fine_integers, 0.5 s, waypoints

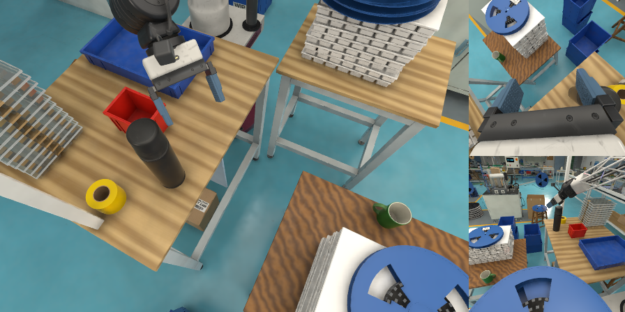R 747 428 1164, 40 60 -69, 83 -56 0, 94. Camera 967 639 1555, -38 -22 -90, -45 89 -3
74651,42779,116427,-22914,-12187,-9759,9389

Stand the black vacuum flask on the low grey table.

78703,32511,117458,-23677,-11074,-10139,9389
